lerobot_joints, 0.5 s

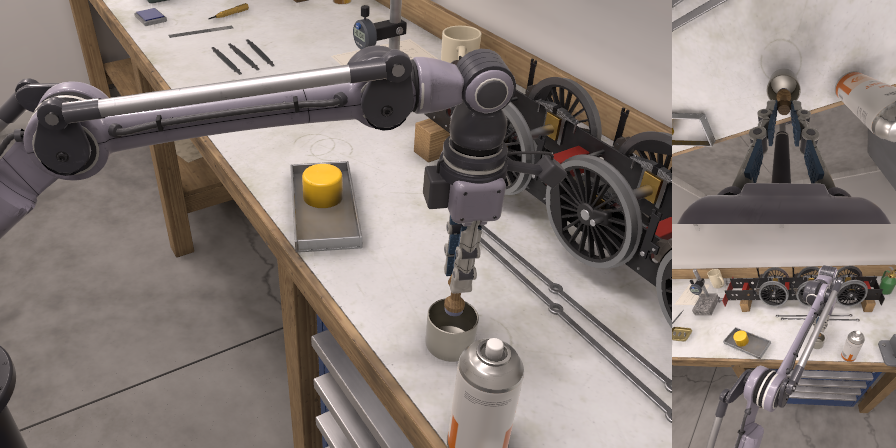R joints 23 51 85 0 90 0, 580 -241 125, -1 0 -100, -38 -93 0, 18. Camera 179 -702 654, 37 70 -61, 88 -47 -2
{"j1.pos": 22.6, "j2.pos": 50.9, "j3.pos": 84.9, "j4.pos": 0.0, "j5.pos": 90.4, "j6.pos": -0.3, "grip.pos": 17}

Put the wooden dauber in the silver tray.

{"j1.pos": 21.1, "j2.pos": 48.3, "j3.pos": 85.3, "j4.pos": 0.0, "j5.pos": 90.3, "j6.pos": 1.2, "grip.pos": 9}
